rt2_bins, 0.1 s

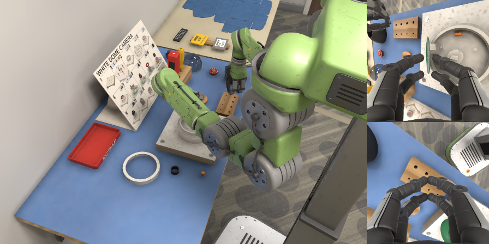R 397 -314 90, 0 1 -100, -77 64 1, 0, tips 18 -7 146, 18 6 146, -18 6 146, -18 -7 146. L 462 -90 125, -11 -55 -83, -27 82 -51, 14, tips 18 15 147, 18 -15 147, -18 -15 146, -18 15 147. Base. Camera -39 723 1042, 38 -57 -72, -82 -57 2

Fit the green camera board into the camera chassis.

0 128 128 128 128 128 128 254 128 128 128 128 128 128 128 128 128 128 128 128 128 126 125 128 128 128 226 128 128 128 128 128 128 128 128 128 128 128 128 128 128 128
